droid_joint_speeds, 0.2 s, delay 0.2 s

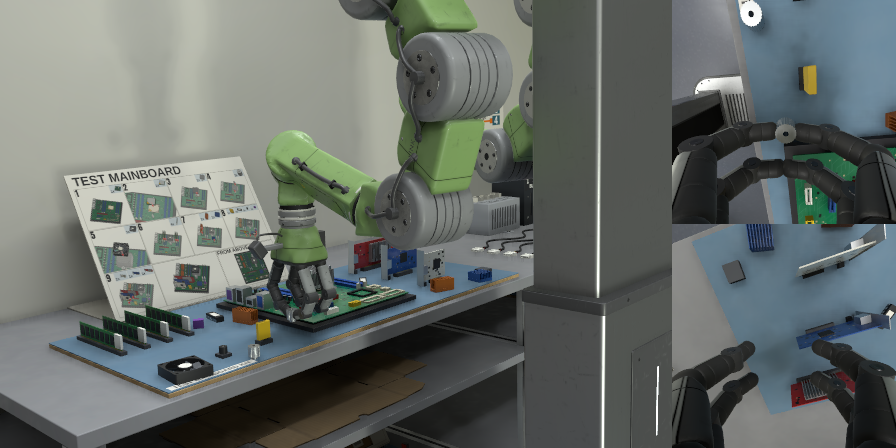R joints 18 0 44 72 115 154 21, 491 -334 980, 0 0 -100, 26 97 0, 56, tips 19 -36 146, 18 36 147, -18 36 147, -18 -36 147. L joints -9 -39 48 97 131 134 -46, 336 157 904, 0 0 -100, 100 -10 0, 11, tips 18 15 130, 18 -13 131, -18 -6 127, -18 6 127. Torso joints 814. Base. Camera -613 968 1258, 72 -68 -16, -69 -72 -4

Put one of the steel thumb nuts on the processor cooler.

[0.00, -0.01, 0.01, 0.01, 0.00, 0.01, -0.01, 0.56, 0.000, 0.000, 0.000, 0.000, 0.000, 0.000, 0.000, 0.000, 0.000, 0.000, 0.000, 0.000, -0.48, 0.44, 0.27, -0.71, -0.04, 0.03, -1.12, 1.00, 0.000, 0.000, 0.000, 0.000, 0.000, 0.000, 0.000, 0.000, 0.000, 0.000, 0.000, 0.000, 0.000, 0.000, 0.000, 0.00]
